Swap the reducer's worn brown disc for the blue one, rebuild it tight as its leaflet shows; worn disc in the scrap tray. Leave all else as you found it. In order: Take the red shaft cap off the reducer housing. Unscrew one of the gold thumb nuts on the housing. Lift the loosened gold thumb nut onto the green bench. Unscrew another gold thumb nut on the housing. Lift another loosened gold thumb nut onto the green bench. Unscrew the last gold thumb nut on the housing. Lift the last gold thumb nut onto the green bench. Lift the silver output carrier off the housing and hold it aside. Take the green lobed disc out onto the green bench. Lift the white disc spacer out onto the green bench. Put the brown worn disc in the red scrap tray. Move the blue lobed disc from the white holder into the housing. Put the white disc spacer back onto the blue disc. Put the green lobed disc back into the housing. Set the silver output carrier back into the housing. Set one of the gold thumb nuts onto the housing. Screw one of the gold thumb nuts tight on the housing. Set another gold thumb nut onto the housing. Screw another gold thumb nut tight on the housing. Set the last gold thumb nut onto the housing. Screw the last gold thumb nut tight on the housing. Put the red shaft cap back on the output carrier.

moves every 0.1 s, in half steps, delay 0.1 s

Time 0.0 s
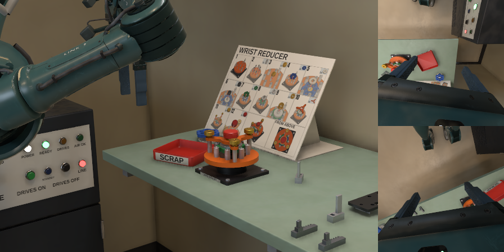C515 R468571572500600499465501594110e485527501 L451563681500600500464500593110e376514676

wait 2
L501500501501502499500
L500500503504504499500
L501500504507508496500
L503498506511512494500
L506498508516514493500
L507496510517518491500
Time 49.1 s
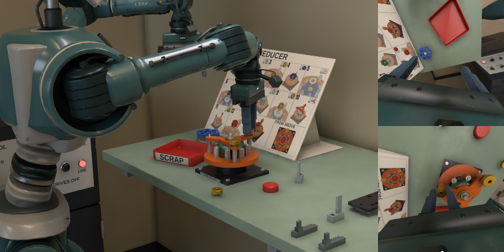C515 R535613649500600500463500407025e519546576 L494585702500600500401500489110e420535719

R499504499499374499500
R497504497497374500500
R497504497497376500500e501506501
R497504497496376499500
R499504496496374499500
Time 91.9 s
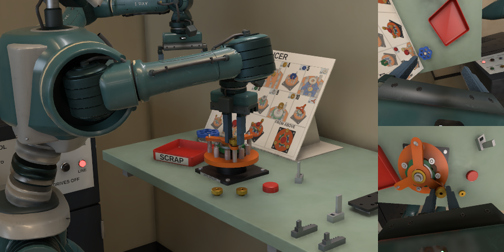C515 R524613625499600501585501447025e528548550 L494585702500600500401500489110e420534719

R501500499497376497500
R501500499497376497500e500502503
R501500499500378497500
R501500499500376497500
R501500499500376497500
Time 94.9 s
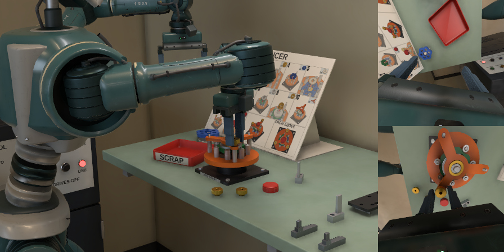C515 R524612625500600500572500569032e528551550 L494585702500600500401500489110e420534719

R500500500501624501500
R500500500501624501500
R500500500500622500500e497484503
R500500500500622500500
R500498500501624501500
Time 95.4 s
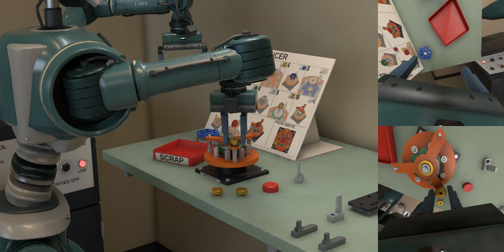C515 R524613625500600500594500466032e528548551 L494585702500600500401500489110e420534719

R500500500501624501500
R500500500500624500500
R500500500500622500500
R500500500501622501500
R499500499501624501500
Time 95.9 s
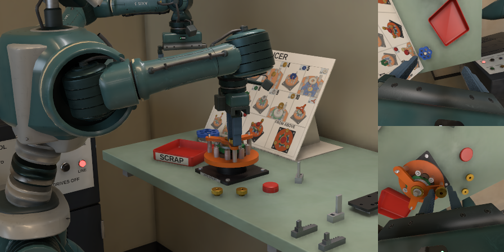C515 R524612625500600500512500401032e527546551 L493585702500600500401500489110e420534719

R500500500500624500500e496482504
R500500500500624500500
R500498500501614501487
R500500500501574501500
R500500500500520500500
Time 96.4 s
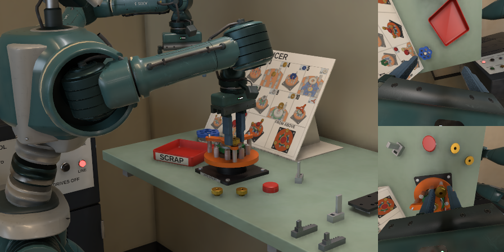C515 R524612625500600500419500441026e527542552 L494585702500600500401500489110e420534719

R500500500499454499500
R500500500499404499500
R500500500500382500492
R500500500500378500500
R500500500499376499500
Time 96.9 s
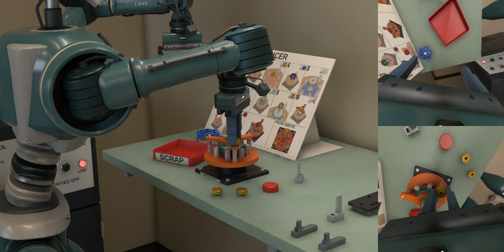C515 R524612625500600500468500405025e527544551 L494585702500600500401500489110e420534719

R500500500499376499500
R500500500499376499500e501508499
R500500500499376499500
R500502500499376499500
R500502500499376499500
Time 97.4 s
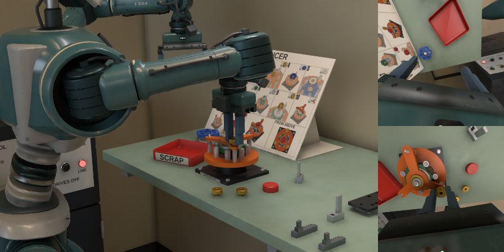C515 R524612625500600500571501430025e528547551 L494585702500600500401500489110e420534719

R500502500499376499500
R500500500499376499500
R500500500499376499500e500502500
R500500500500376497500
R500502500500376497500
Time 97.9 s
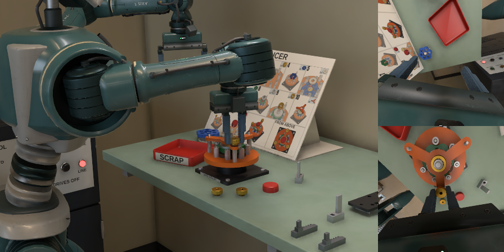C515 R524612625499600500594501533025e528550551 L493585702500600500401500489110e420534719

R500502500499376499500
R501502499499378499500
R503502500500378500500
R503502500500376500500
R501502501499376499500
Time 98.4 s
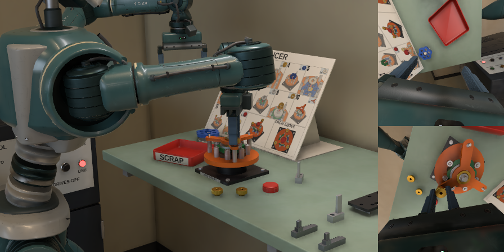C515 R524612625500600500513500599025e528552550 L493585702500600500401500489110e420534719

R501502501499376499500e500500500
R501502501500376500500
R501502501500376500500
R501502501500384497500
R501502501501426499500
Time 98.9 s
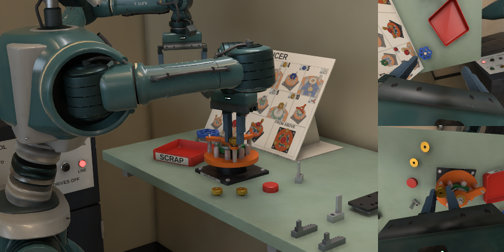C515 R524612625499600500417500556025e528553550 L493585702500600500401500489110e420534719

R501502501500472500500
hold
R501502501500500500500
hold
R501502501500500500510
R501502501500502500507
